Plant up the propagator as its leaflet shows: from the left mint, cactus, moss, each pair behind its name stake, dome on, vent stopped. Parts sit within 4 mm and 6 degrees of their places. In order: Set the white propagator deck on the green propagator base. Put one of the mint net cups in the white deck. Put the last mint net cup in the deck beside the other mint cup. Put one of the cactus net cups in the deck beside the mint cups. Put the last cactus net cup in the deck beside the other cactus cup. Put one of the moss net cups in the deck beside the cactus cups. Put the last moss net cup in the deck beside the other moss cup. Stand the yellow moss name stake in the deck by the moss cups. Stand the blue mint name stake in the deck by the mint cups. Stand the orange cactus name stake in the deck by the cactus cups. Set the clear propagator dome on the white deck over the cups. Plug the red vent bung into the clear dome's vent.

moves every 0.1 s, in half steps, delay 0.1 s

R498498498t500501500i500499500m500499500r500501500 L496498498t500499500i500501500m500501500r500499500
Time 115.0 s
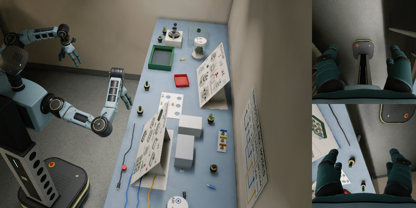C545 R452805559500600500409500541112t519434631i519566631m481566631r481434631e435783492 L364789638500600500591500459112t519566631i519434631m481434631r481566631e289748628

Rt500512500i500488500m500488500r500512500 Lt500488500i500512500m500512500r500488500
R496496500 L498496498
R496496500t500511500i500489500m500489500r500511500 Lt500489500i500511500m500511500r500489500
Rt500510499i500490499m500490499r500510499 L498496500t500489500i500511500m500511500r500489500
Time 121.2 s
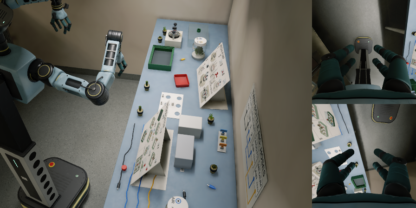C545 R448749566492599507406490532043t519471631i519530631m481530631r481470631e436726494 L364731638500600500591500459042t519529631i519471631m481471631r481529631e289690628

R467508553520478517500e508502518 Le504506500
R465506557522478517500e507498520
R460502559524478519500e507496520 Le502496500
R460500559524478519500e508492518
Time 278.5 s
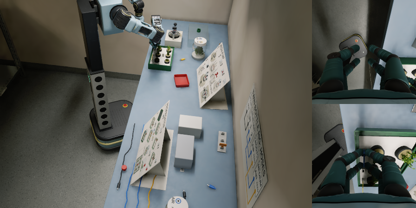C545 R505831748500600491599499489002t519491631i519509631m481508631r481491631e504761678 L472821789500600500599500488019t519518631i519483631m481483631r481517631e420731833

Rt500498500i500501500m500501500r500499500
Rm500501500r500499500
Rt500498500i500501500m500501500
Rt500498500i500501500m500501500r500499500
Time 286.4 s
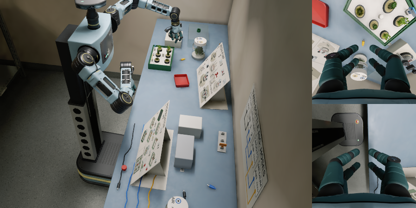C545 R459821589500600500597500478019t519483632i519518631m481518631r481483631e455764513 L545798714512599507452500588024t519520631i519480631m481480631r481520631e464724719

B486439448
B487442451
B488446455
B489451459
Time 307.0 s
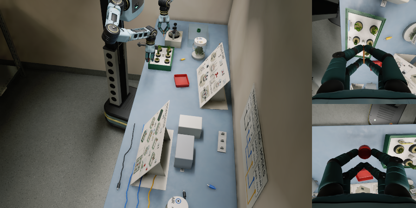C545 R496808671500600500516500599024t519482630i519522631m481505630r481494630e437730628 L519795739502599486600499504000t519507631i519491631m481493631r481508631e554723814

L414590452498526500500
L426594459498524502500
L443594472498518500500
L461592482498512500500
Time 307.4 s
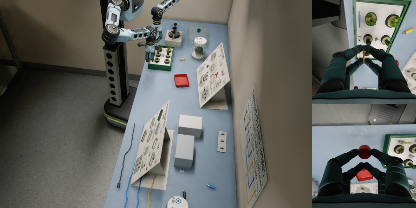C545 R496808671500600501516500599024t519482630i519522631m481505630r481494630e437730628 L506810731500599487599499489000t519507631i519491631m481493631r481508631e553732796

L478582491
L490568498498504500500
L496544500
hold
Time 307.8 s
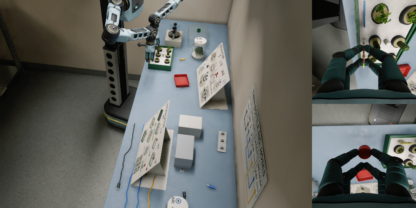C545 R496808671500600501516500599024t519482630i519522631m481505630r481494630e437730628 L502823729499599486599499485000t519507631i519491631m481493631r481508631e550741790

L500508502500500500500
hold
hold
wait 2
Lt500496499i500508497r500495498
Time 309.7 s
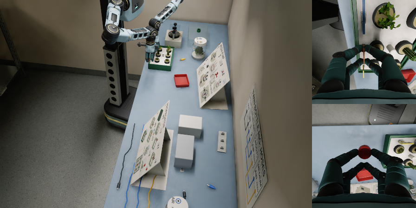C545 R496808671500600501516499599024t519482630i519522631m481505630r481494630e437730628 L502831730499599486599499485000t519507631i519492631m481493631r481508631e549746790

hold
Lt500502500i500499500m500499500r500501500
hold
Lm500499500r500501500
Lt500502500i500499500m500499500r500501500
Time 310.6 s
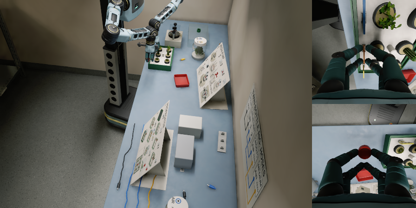C545 R496808671500600501516499599024t519482630i519522631m481505630r481494630e437730628 L502831730499599486599499485004t519511631i519490631m481490631r481510631e549746790

Lt500502500i500499500m500499500r500501500
Lt500502500i500499500m500499500r500502500
Li500499500m500499500
Li500499500m500499500r500502500
Li500499500m500499500r500502500
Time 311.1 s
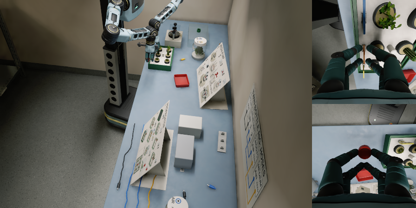C545 R496808671500600501516499599024t519482630i519522631m481505630r481494630e437730628 L502831730499599486599499485009t519513631i519489631m481489631r481512631e549746790

Li500499500m500498500
L500496504t500504500i500494500m500494500r500505500
L500476504m500494500r500504500
L500450504e512466503
L498416504
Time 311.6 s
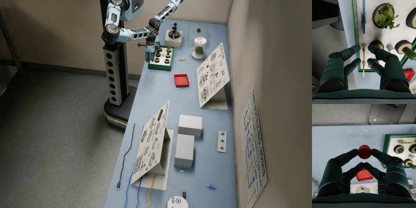C545 R496808671500600501516499599024t519482630i519522631m481505630r481494630e437730628 L502829730499599486599499485017t519517631i519484631m481484631r481517631e549745790

L500390504
L504380508500498500500
L513386515500492500500
L533412531502482500500
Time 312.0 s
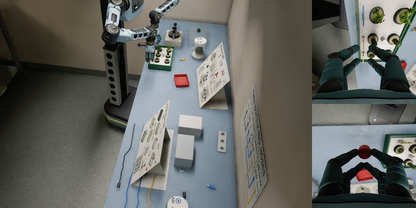C545 R496808671500600501516499599024t519482630i519522631m481505630r481494630e437730628 L503812730499599486599499486019t519518631i519482631m481482631r481517631e552736792

L556442548502472500500
L577468563504462500500
L593484574504456500500
L599494580506452500500
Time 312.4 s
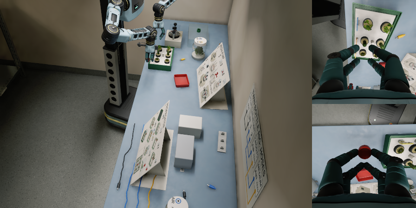C545 R496808671500600501516499599024t519482630i519522631m481505630r481494630e437730628 L512803738501599487600499502019t519518631i519482631m481482631r481517631e554729803

L601498580504450500500
L601500582504448500500e473482613
L603500582504448500500
L603500582506448502500
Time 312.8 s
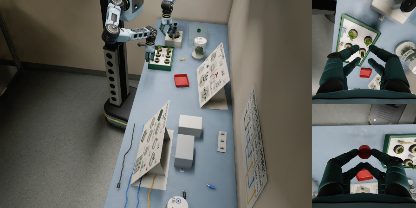C545 R496808671500600501516499599024t519482630i519522631m481505630r481494630e437730628 L529803750503599490596500529019t519518631i519482631m481482631r481517631e552727823

L603500582506448502500
L603500580506448502500
L603498580504450502500
L603498580504450502500
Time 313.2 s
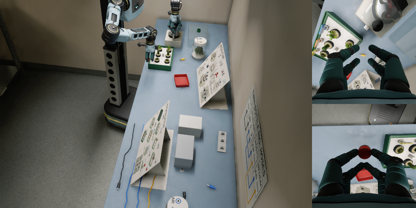C545 R496808671500600501516499599024t519482630i519522631m481505630r481494630e437730628 L546803763504600494583500555019t519518631i519482631m481482631r481517631e545725838

L603498582504448502500
L603500582504448502500
L603500582504448502500e479496527
L603500582504450502500e485494519
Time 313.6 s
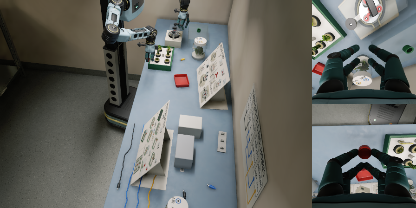C545 R496808671500600501516500599024t519482630i519522631m481505630r481494630e437730628 L563803776503600496564501577019t519518631i519482631m481482631r481517631e539725847

L603498580504450502500e490494512
L603498580502450502500e496496506
L603498580502448502500
L601500580502450502500
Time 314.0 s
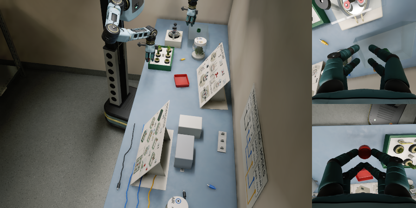C545 R496808671500600500516500599024t519482630i519522631m481505630r481494630e437730628 L582803791501600498537501593019t519518631i519482631m481482631r481517631e537724850

L597504576502452502500
L583522566502458502500
L566542551502466500500
L541556532502478500500
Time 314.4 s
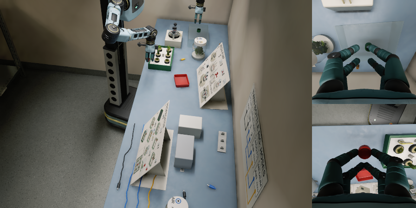C545 R496808671500600500516500599024t519482630i519522631m481505630r481494630e437730628 L595805801500600499515501599019t519518631i519482631m481482631r481517631e539725848

L521558517
L508542506
hold
hold
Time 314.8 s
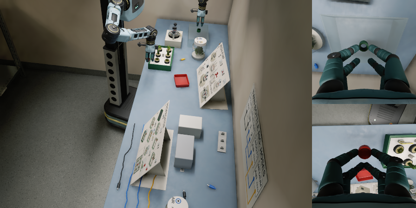C545 R496808671500600500516500599024t519482630i519522631m481505630r481494630e437730628 L599813804499600500508500600019t519518631i519482631m481482631r481517631e541728845

hold
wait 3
L496498498
hold
L496498498
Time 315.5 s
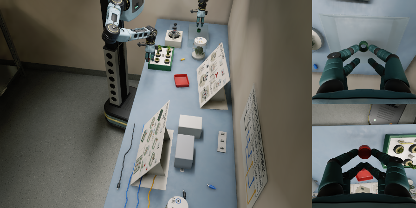C545 R496808671500600500516500599024t519482630i519522631m481505630r481494630e437730628 L599814804500600500508500600019t519518631i519482631m481482631r481517631e541728844

hold
hold
Lt500510500i500491500m500490500r500510500
hold
Lm500492500
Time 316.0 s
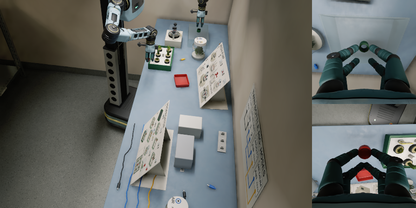C545 R496808671500600500516500599024t519482630i519522631m481505630r481494630e437730628 L599813804500600500508500600027t519522632i519479631m481479631r481521631e542728844

hold
hold
hold
L498506500
L498520500500502500500
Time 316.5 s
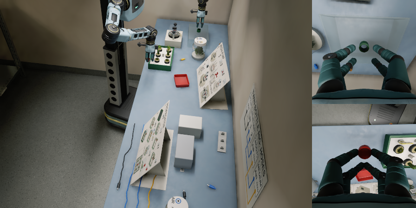C545 R496808671500600500516500599024t519482630i519522631m481505630r481494630e437730628 L599814804500600500508500600038t519527632i519473631m481473631r481527631e542728844

L498538500
L498554500500504500500
L498558500e511518478
L498552500e511514478
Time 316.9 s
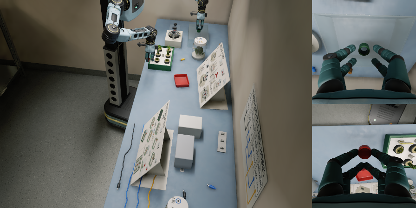C545 R496808671500600500516500599024t519482630i519522631m481505630r481494630e437730628 L599820803500600500510500600038t519527632i519473631m481473631r481527631e542730843

L498536500500502498500
hold
L496508500
hold
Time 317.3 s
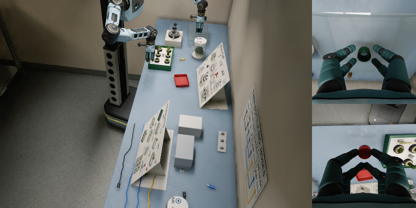C545 R496808671500600500516500599024t519482630i519522631m481505630r481494630e437730628 L599826803500600500511500599038t519527632i519473631m481473631r481527631e544732840

hold
hold
L498500500t500494500i500506500m500505500r500495500
hold
Lt500494500m500505500r500495500
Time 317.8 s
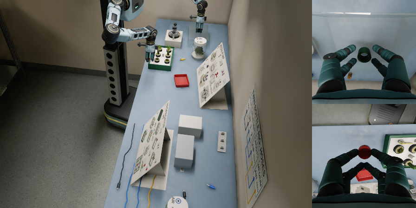C545 R496808671500600500516500599024t519482630i519522631m481505630r481494630e437730628 L599826803500600500511500599033t519525632i519476631m481475631r481526631e544732840

Lt500494500i500506500m500505500r500495500
Lt500494500i500506500m500505500r500495500
Lt500494500i500506500m500505500r500495500
Lt500494500i500506500m500505500r500495500
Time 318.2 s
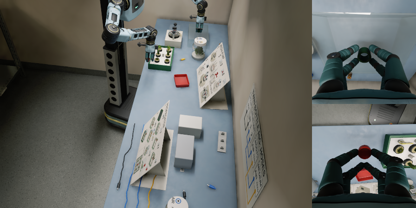C545 R496808671500600500516500599024t519482630i519522631m481505630r481494630e437730628 L599826803500600500511500599019t519517632i519482631m481481631r481520631e544732840

Lt500494500i500506500m500505500r500495500
Lt500494500i500506500m500505500r500495500
Lt500499500i500506500m500505500r500495500
Lt500500499i500501499m500503500r500495500
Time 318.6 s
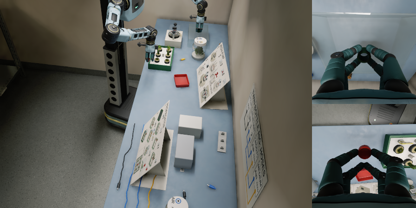C545 R496808671500600500516500599024t519482630i519522631m481505630r481494630e437730628 L599826803500600500511500599007t519512632i519488632m481486631r481515631e544732840

L498498500t500495498i500506497m500506498r500495498
Lt500490496i500511494m500510495r500490495
Li500512495m500512495r500489495
hold
hold
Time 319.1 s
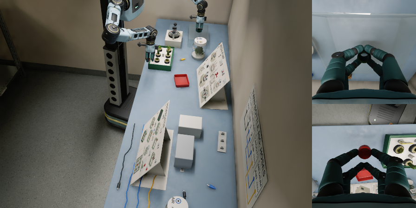C545 R496808671500600500516500599024t519482630i519522631m481505630r481494630e437730628 L599826803500600500511500599000t519507630i519492630m481488631r481513631e544732840

hold
L498492500
L498474500
L498446500
L498412500
L496380502
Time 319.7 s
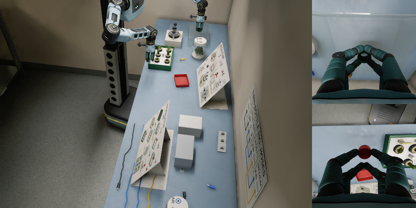C545 R496808671499600500516500599024t519482630i519522631m481505630r481494630e437730628 L599823803500600500511500599000t519507630i519493630m481488631r481513631e543731841

L496362502t499494497i500511495m500513494r500487494
L496352500t499493497i500512495m500514494r500485494
Re502502500 L496350500t499492497i500513494m500515493r500485493e483458521
L492352496e487462515
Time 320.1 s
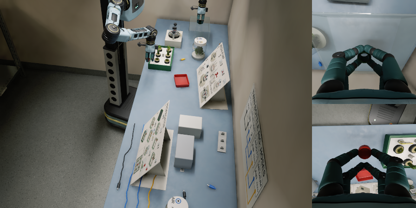C545 R496808671500600500516500599024t519482630i519522631m481505630r481494630e437730628 L599804804501600500511500599000t519507630i519493630m481488631r481513631e540725847

L479370483e490468512
L459394464i500511494e492474508
L434428441e494482506
L413456420e500486498
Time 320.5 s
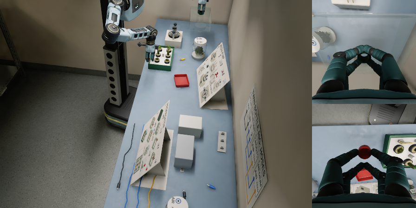C545 R496808671499600500516500599024t519482630i519522631m481505630r481494630e437730628 L597783801501600500511500599000t519505629i519495629m481488631r481513631e537720850

L400478406500502500500
L392490401
L388494397
L388496397498502502500
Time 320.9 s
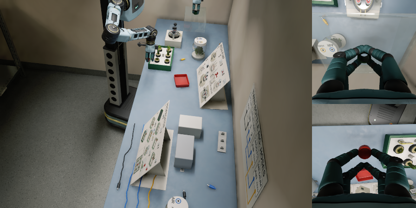C545 R496808671500600500516500599024t519482630i519522631m481505630r481494630e437731628 L583778788501600500511499599000t519505629i519495629m481488631r481513631e537718850

L388498397e532486455
L386498397498502502500
L386498399500502502500
L386498399
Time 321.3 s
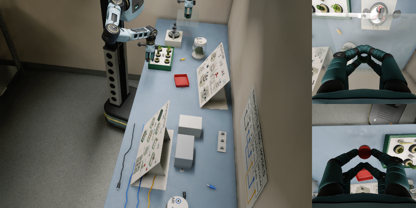C545 R496808671500600500516500599024t519482630i519522631m481505630r481494630e437730628 L566777771501600500512500599000t519505629i519495629m481488631r481513631e542716844

L386498399500502502500
L386498397498504502500e542482400
L386500397e539482390
L386500397e533482381
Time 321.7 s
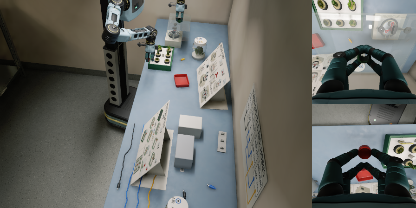C545 R496808671500600500516500599024t519482630i519522631m481505630r481494630e437730628 L548777755501600501513499599000t519505629i519495629m481488631r481513631e549714831

L386500399498502502500e525488373
L388502401e516492367
L398518412e507502374
L413538424498502502500e499512384
